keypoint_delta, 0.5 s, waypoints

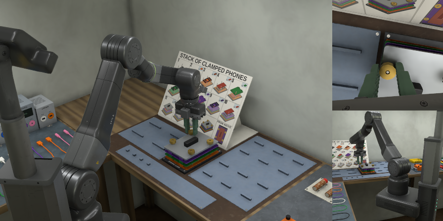R 34 966 1614, 0 100 0, 82 0 -57, 25. Camera 1038, -3 47 88, 100 7 0

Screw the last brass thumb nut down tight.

R500500500489500509512500490
